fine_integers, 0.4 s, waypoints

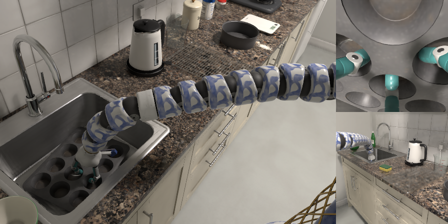R 999 -306 29, 29 -9 -95, 32 95 1, 46, tips 0 -38 146, 39 23 145, -9 5 146. Camera 869 393 980, -18 -71 -68, -98 17 8
99906,-30620,2893,4676,28000,-601,4625,0,-3846,14572,3876,2321,14503,-852,471,14553

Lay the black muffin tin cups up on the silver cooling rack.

99325,-29194,9498,7567,27298,-1222,3155,0,-1240,13639,571,132,13151,2062,-1039,12171
